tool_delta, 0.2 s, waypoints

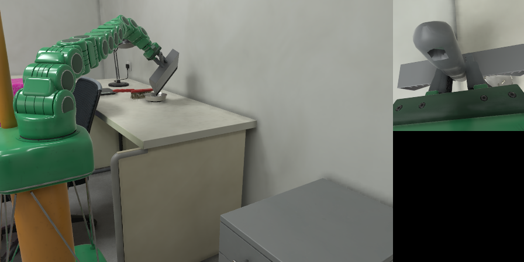R -191 181 1919, 62 72 32, -53 68 -50, 26. Camera 1188, 0 30 96, 100 -1 0

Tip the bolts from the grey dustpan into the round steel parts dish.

R527499496501499501474
